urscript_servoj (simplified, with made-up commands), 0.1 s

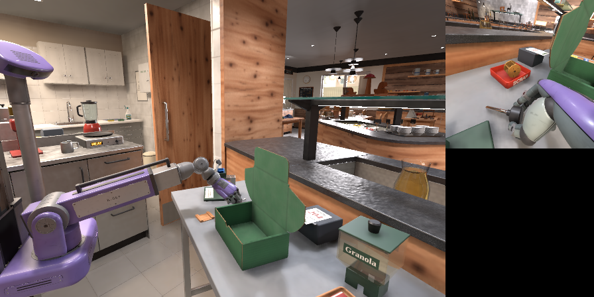R joints -2 101 78 -27 -63 81, 746 -34 29, 44 21 -87, 42 -91 0, 27, tips 15 24 122, 24 66 123, 6 65 123, -8 29 71, -16 30 61. Torso joints 391. Base. Camera 343 -913 482, 35 91 -21, 93 -36 -1
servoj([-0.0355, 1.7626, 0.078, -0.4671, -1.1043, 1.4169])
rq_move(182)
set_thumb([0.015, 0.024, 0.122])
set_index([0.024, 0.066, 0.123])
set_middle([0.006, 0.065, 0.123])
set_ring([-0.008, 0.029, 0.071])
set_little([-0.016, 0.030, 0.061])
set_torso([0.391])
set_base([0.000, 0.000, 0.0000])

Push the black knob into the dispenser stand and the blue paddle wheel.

servoj([-0.0582, 1.8058, 0.074, -0.4978, -1.1521, 1.4595])
rq_move(224)
set_thumb([0.017, 0.047, 0.114])
set_index([0.022, 0.051, 0.119])
set_middle([0.006, 0.053, 0.118])
set_ring([-0.008, 0.028, 0.067])
set_little([-0.016, 0.030, 0.059])
